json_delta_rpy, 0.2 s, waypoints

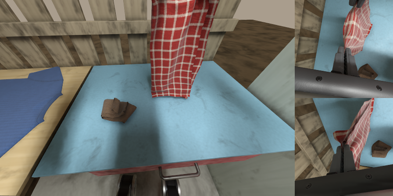R 490 -120 513, 38 18 -91, -90 -13 -41, 3. L 477 -14 515, 42 -29 -86, -91 -13 -41, 3. Base. Head 3 46. Camera 121 4 505, 69 4 -72, 5 -100 0

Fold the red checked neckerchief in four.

{"right": {"position": {"x": 0.9, "y": -0.9, "z": -0.8}, "grip": 0.04}, "left": {"position": {"x": -0.1, "y": 0.0, "z": -0.6}, "grip": 0.00}, "base": {"forward": -0.3, "left": -0.1, "turn_left": 0.0}, "head": {"pan": -0.5, "tilt": 0.0}}
